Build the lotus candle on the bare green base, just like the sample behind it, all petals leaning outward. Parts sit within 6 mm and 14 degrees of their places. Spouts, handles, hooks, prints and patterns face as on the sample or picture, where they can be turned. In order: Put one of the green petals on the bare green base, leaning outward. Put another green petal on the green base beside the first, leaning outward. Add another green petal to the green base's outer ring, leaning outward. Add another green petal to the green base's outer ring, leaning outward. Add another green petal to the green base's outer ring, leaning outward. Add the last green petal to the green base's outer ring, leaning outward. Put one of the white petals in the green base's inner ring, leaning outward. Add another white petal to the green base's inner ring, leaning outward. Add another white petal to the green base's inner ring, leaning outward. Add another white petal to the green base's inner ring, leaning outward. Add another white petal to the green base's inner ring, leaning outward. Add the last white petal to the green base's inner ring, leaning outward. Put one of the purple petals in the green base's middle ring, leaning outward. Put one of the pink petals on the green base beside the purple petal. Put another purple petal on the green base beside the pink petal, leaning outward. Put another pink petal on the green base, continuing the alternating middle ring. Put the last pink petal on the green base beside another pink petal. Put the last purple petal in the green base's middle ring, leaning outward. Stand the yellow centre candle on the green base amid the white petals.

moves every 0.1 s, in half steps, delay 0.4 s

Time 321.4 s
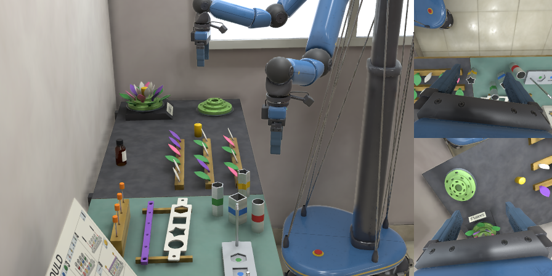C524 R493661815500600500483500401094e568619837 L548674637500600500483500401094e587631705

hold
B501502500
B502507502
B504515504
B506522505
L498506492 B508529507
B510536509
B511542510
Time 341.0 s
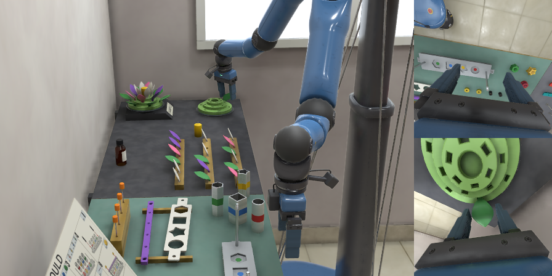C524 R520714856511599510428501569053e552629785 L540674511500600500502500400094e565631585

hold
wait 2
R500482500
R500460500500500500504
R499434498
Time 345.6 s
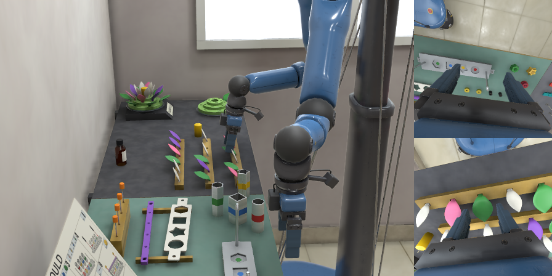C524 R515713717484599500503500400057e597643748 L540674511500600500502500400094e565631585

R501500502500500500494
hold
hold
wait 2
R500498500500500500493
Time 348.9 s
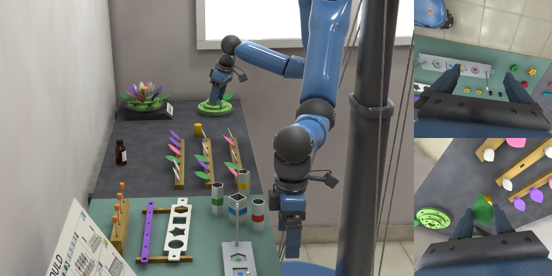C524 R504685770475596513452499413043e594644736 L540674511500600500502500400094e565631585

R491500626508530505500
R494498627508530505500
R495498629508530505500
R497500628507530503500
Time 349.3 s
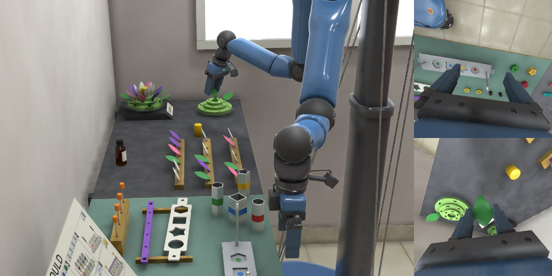C524 R501685797475594522433499426043e582646739 L540674511500600500502500400094e565631585

R498500627507530503500
R501504627509530504500
R501512623509530504500
R500530602507528503500
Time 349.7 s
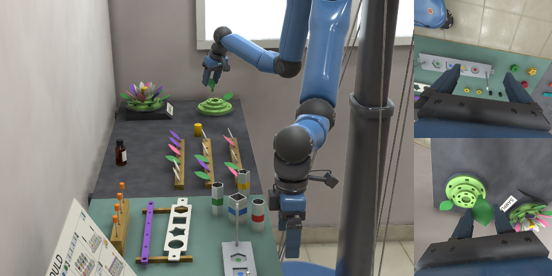C524 R499685825477592532418500443043e570645749 L540674511500600500502500400094e565631585

R502550578505524501500
R502568543505516501500
R502574515504508502500
R501560502503504501500
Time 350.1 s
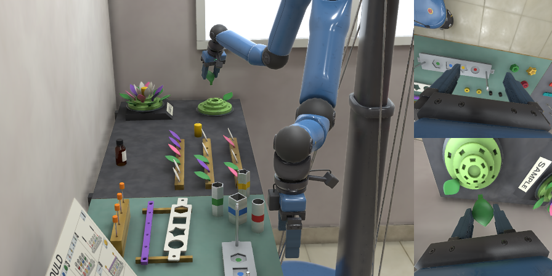C524 R499687851483590541407500463043e560641764 L540674511500600500502500400094e565631585

R500538500
R500520500
hold
hold
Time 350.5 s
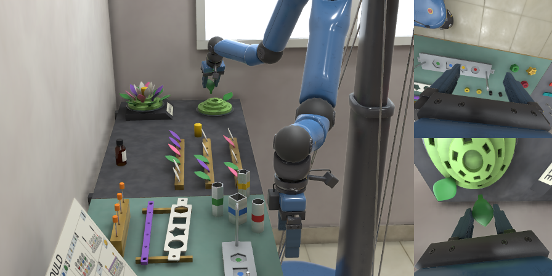C524 R500702859487589544404500472043e556637770 L540674511500600500502500400094e565631585

hold
R499502498497498499500
R497506499
R498510501497500499500
R500512500
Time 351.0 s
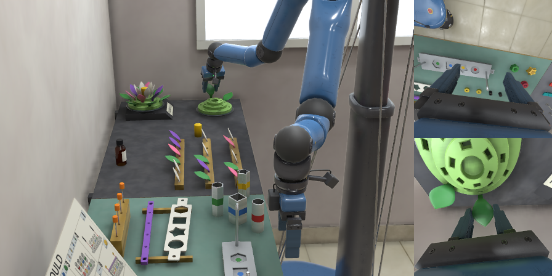C524 R500706859487588545404500473043e555637771 L540674511500600500502500400094e565631585

R500512500
R500512500
R500510500
R500508500
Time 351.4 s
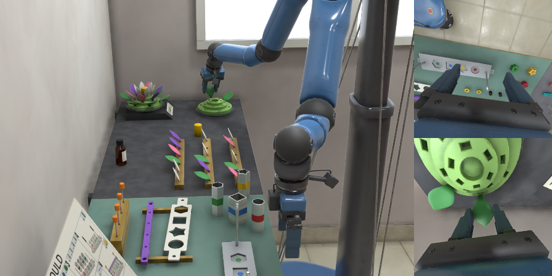C524 R499707859487589543404500472043e554636772 L540674511500600500502500400094e565631585

R500508500
R500510500
R500510500
R500512500497500499500
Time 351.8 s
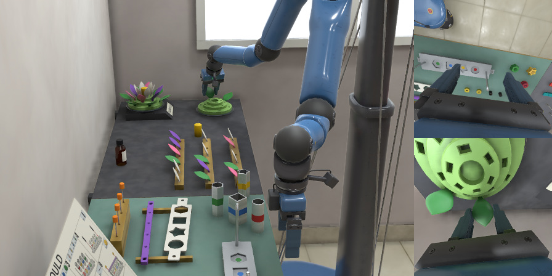C524 R499710859487589543404500472043e554636773 L540674511500600500502500400094e565631585

R502514499
R501514497497500499500
R502516496
R502518496
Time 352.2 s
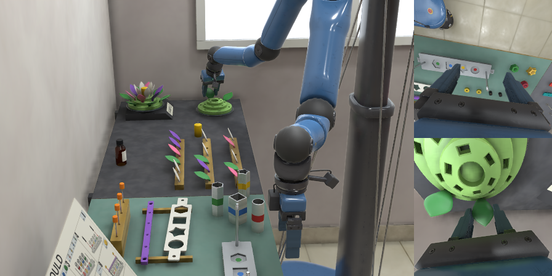C524 R499711860487589543404500472043e553636774 L540674511500600500502500400094e565631585

R502518496492500498500
R501516497486500497500
R501512497485500495500
R501508497486500497500
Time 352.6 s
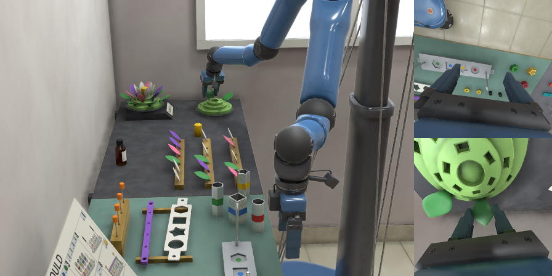C524 R499711860487589543404500472043e553635775 L540674511500600500502500400094e565631585

R502508496492500498500
R501506495
R501506495497500499500
hold
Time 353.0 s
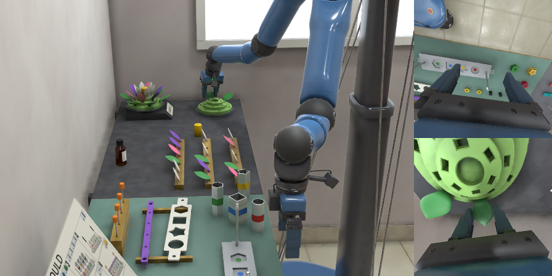C524 R499713861489592537404500472043e550632779 L540674511500600500502500400094e565631585

hold
R500506500491500496500
R499506503483500494510
R499504503485500495500
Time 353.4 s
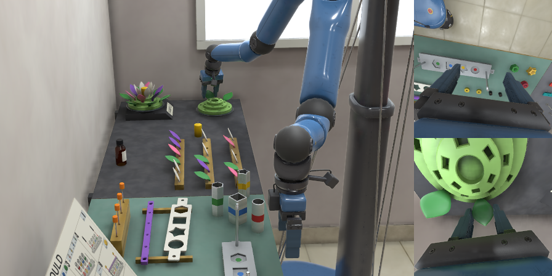C524 R499713861490593534404500472043e549631780 L540674511500600500502500400094e565631585

R498502501492500498500
R500500500
hold
hold
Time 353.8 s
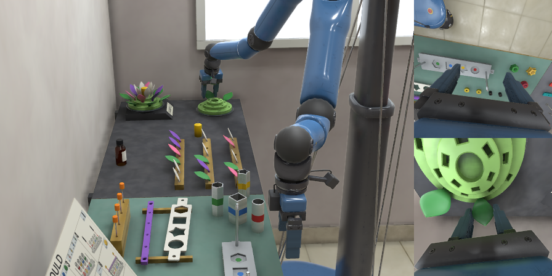C524 R499713861492596528404500472043e547627785 L540674511500600500502500400094e565631585

hold
hold
hold
R500482500
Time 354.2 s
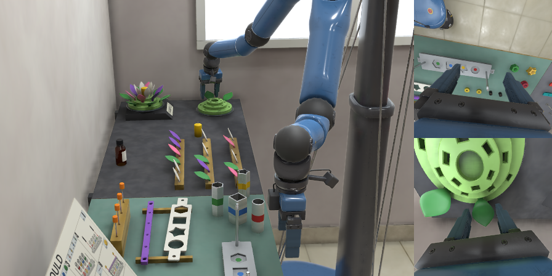C524 R499714861493597524404500472053e546625787 L540674511500600500502500400094e565631585

R500460500500500500504
R500430500
R501408497500498500500
R499410479500492500500
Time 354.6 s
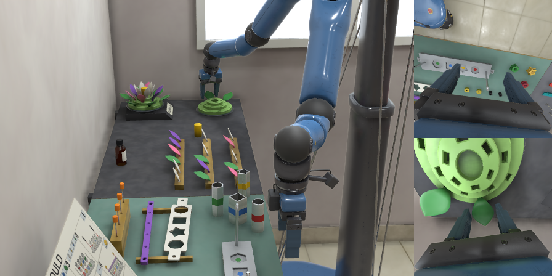C524 R499713861493597525404500472053e546625787 L540674511500600500502500400094e565631585

R498424457499486498500
R495446424497480499500
R493470395497476499500
R493488379496474498500
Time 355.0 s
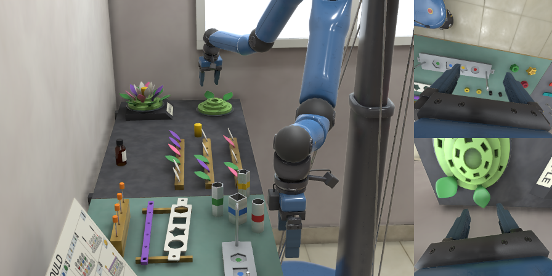C524 R499697861492597525404500471057e549630783 L540674511500600500502500400094e565631585

R493496374496472498500
R493502371497470499500
R493504371497470499500
R494502373499472498500
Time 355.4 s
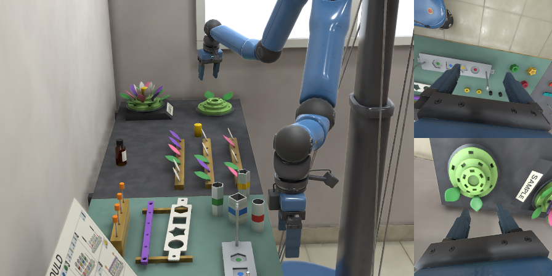C524 R497687842489597522410500456057e554637771 L540674511500600500502500400094e565631585

R494502373498472497500
R492502372496472498500
R492502372496472498500
R494502373497472499500
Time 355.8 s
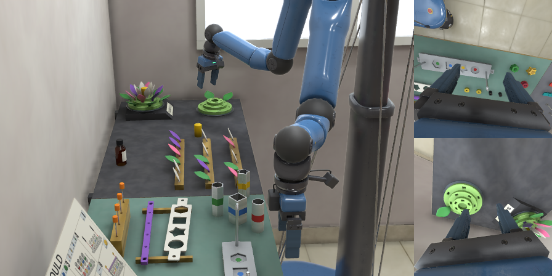C524 R496686814486597518422500438057e563643755 L540674511500600500502500400094e565631585

R494502373497472499500
R493502371496470498500
R493502371496470498500
R493502371498472497500
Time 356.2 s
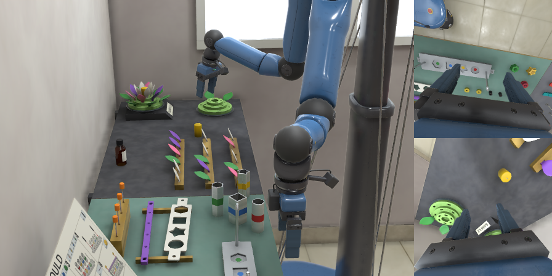C524 R494686787484598514437501423057e572645744 L540674511500600500502500400094e565631585

R493502371498472497500
R493502371497472499500
R494502373497472499500
R494502373496470498500
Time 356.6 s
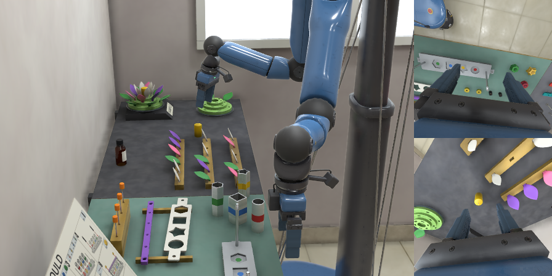C524 R493686759483598510455501411057e580646740 L540674511500600500502500400094e565631585

R494504373498470497500
R494512376498472497500
R493524383499474498500
R496546411499476498500
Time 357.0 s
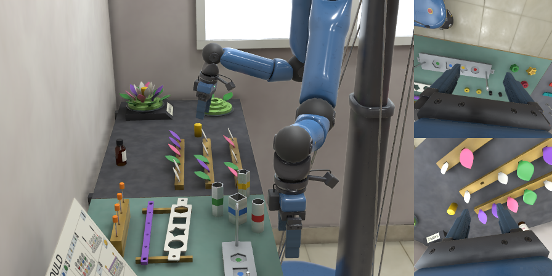C524 R492686731483598505475501403057e580646741 L540674511500600500502500400094e565631585

R499564443497480499500
R500560472497486499500
R500546493
R500524500
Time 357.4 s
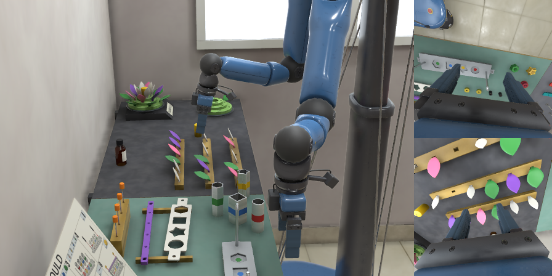C524 R491690705484599502495501400057e572645738 L540674511500600500502500400094e565631585

R500508500
hold
hold
hold
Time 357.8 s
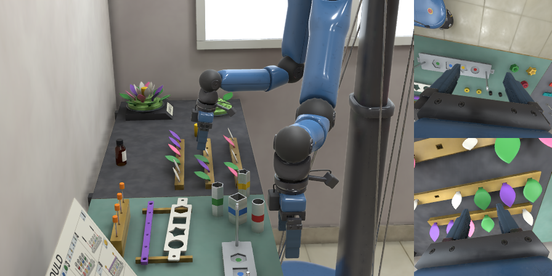C524 R491702700485599500503501400057e571645736 L540674511500600500502500400094e565631585

hold
R501516502
R501534502
R500546500
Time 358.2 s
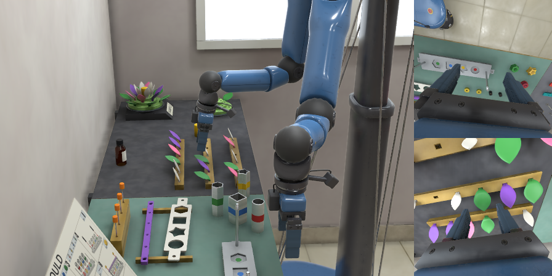C524 R491702700485599500503500400057e571645737 L540674511500600500502500400094e565631585

R499550498
R500540500
R500524500
R500510500
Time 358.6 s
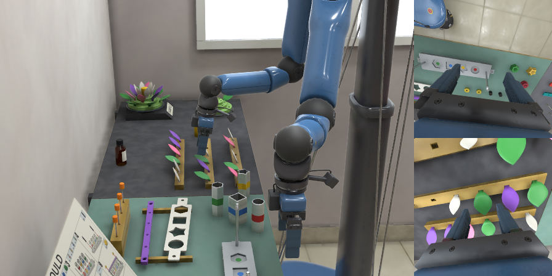C524 R491707700485599500503500400057e571645737 L540674511500600500502500400094e565631585

hold
hold
R501500502500500500494
hold
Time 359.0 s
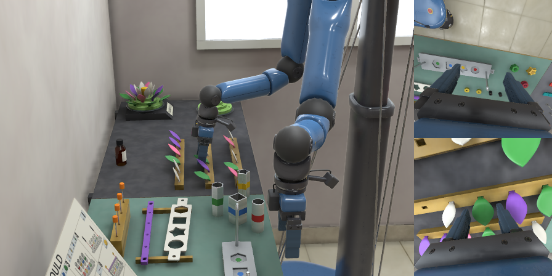C524 R491715700485599500503500400057e570645736 L540674511500600500502500400094e565631585

R500500500
hold
R500500500500500500494
R500500500500500500493
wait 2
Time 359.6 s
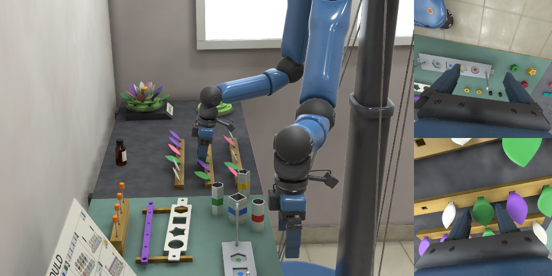C524 R491715700485599500503500400051e570645736 L540674511500600500502500400094e565631585

R500498500500500500494
hold
hold
hold
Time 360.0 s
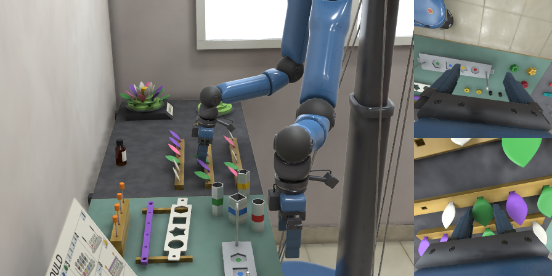C524 R491715700485599500503500400045e570645736 L540674511500600500502500400094e565631585

R500500500500500500494
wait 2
R500486500
R500466500
R501442502
R501422502
R500408507499502503500
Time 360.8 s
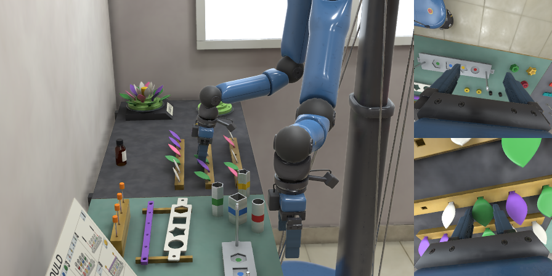C524 R491715700485599500503500400043e570645736 L540674511500600500502500400094e565631585

R498406520500504504500
R498426552500506504500
R496450584501506506500
R495474610500506507500
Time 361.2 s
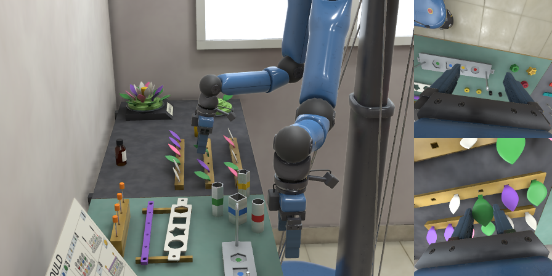C524 R491703700484599500503500400043e571645737 L540674511500600500502500400094e565631585

R495490621500506507500
R496498626502506508500
R496500626502506508500
R495500624502506508500
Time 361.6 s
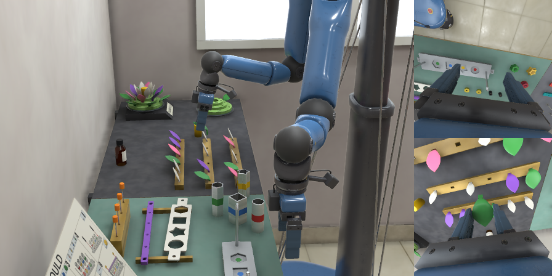C524 R490687711480598500500500400043e575646739 L540674511500600500502500400094e565631585

R496502623504508507500
R496500626502508508500
R494500627502506508500
R494500627502506508500
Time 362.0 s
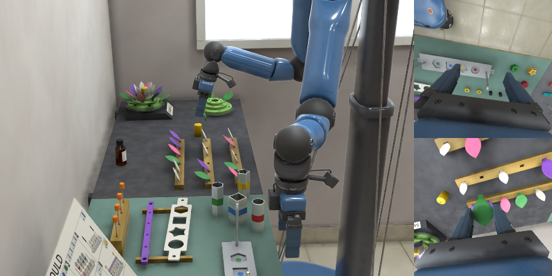C524 R489685738475597500496499400043e582646741 L540674511500600500502500400094e565631585

R496502626502508508500
R496500626504508507500
R496500626503506505500
R494500627501506506500
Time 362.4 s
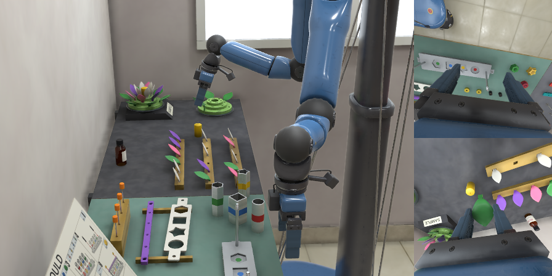C524 R488685765469595502491499400043e581646740 L540674511500600500502500400094e565631585

R494500627502506508500
R497500628504508507500
R497500628504508507500
R496502626502506508500
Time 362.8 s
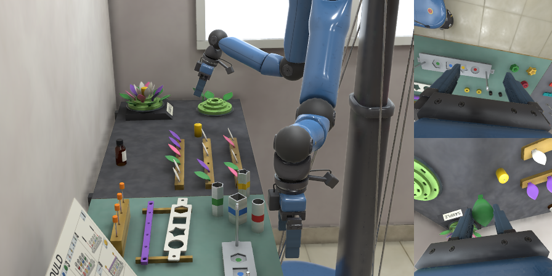C524 R487685792465593505486500401043e573645745 L540674511500600500502500400094e565631585

R495510621501506506500
R496530603501506506500
R498550578503506505500
R500568544502504503500
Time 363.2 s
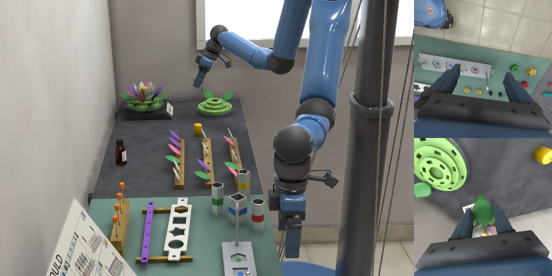C524 R486685820460591508481500402043e563643757 L540674511500600500502500400094e565631585

R499576514502502503500
R498562501
R499540498
R499518498
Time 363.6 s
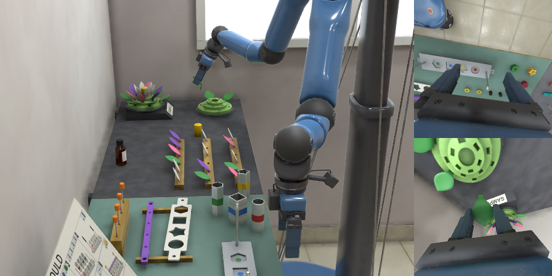C524 R486692843456589510477500403043e557637771 L540674511500600500502500400094e565631585

R500506500
hold
hold
R499504498498502497500
